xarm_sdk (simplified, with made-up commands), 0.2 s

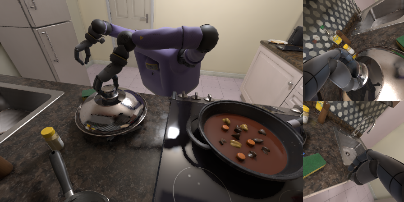R 644 -44 133, 13 -2 -99, 99 -9 13, 3, tips 17 31 105, 26 49 107, 7 49 107. L 640 284 120, -1 0 -100, -100 -9 1, 42, tips 17 -11 105, 26 -68 106, 7 -68 106. Camera 784 766 430, -48 -63 -61, -80 60 1
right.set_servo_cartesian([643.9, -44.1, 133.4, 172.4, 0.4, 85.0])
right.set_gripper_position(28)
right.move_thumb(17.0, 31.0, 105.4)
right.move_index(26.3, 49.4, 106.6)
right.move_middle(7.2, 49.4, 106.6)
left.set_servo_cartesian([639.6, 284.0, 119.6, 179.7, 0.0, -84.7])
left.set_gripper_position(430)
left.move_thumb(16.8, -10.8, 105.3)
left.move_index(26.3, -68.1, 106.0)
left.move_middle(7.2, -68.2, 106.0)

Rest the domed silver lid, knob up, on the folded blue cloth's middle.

right.set_servo_cartesian([643.4, -43.6, 133.0, 172.4, 0.4, 85.0])
right.move_thumb(17.1, 31.0, 105.4)
right.move_index(26.3, 49.6, 106.8)
right.move_middle(7.2, 49.7, 106.8)
left.set_servo_cartesian([640.7, 282.8, 112.0, 179.7, -0.1, -84.7])
left.set_gripper_position(279)
left.move_thumb(16.8, -42.8, 97.3)
left.move_index(26.3, -44.5, 98.2)
left.move_middle(7.2, -54.6, 103.2)
